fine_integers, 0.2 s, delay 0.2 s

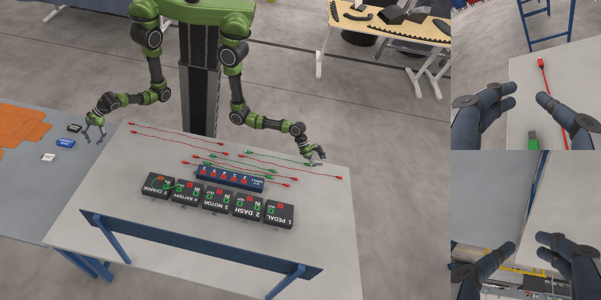R 490 -408 106, 58 1 -81, -27 94 -19, 27, tips 0 -23 146, 12 21 147, -12 21 146. L 255 802 78, -6 84 -54, 94 -14 -32, 25, tips 0 22 146, 12 -20 146, -12 -20 146. Base. Camera 1242 378 1203, -63 -7 -78, -22 97 8
48984,-40803,10573,-4217,24864,-1265,2675,0,-2267,14558,1152,2097,14674,-1151,2139,14621,25497,80206,7820,-17945,-12999,-6373,2505,0,2186,14551,1151,-2029,14617,-1151,-2029,14617,0,0,0

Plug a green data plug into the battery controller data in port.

48916,-40761,10636,-4219,24857,-1294,2686,0,-2309,14543,1151,2073,14714,-1151,2138,14626,25448,80267,7762,-17971,-13021,-6358,2550,0,2225,14504,1151,-2064,14627,-1152,-2064,14627,-2,-5718,-5
